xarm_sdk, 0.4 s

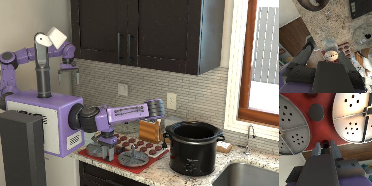R 315 -176 943, 0 -1 -100, -14 -99 1, 35. L 481 202 1276, 0 0 -100, 77 -64 0, 94. Base. Camera -1100 -1089 1780, 86 44 -27, 46 -89 1
right.set_servo_cartesian([314.6, -176.0, 942.7, 179.7, -0.1, -8.1])
right.set_gripper_position(317)
left.set_servo_cartesian([480.7, 202.3, 1276.3, -179.8, 0.0, 50.0])
left.set_gripper_position(850)
base.move(0.0, 0.0, 0.0)

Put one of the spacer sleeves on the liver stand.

right.set_servo_cartesian([314.7, -176.0, 941.6, 179.7, -0.1, -8.1])
right.set_gripper_position(181)
left.set_servo_cartesian([480.5, 202.3, 1276.4, -179.9, 0.0, 50.0])
